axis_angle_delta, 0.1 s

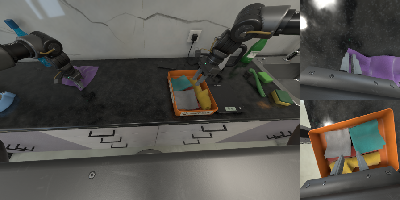R 509 -285 116, -5 27 -96, 100 1 -5, 37. L 597 434 14, 1 1 -100, 46 89 1, 8. Base. Head -3 56. Camera 120 -4 522, 56 -3 -83, -5 -100 0

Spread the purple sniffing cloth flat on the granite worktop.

right position: 0.1 0.0 0.0
left position: -0.9 -1.6 -0.4; rotation: -0.10 0.12 0.99 4.6; gripper: 0.9
base: 0.0 0.0 0.0
